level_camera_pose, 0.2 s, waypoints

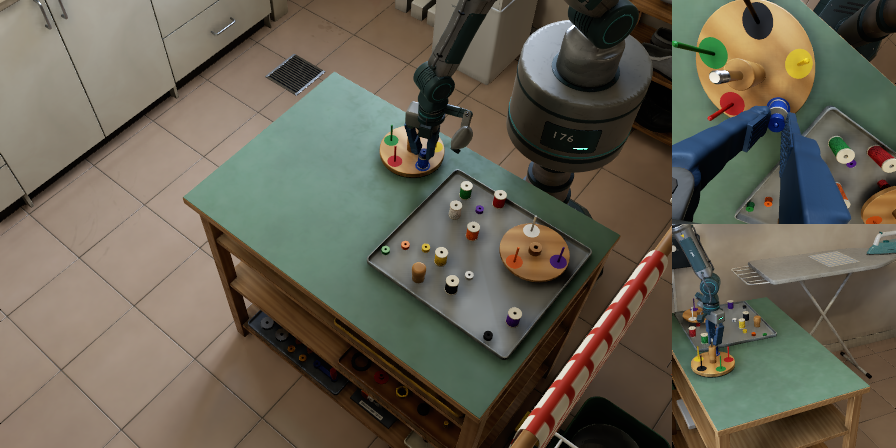R 183 1431 1240, 0 100 0, 92 0 -40, 18. Base. Camera 2331, -3 81 58, 100 4 0
R546858560500600500592500460018 B500500500

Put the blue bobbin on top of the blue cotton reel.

R546859560500600500592500460013
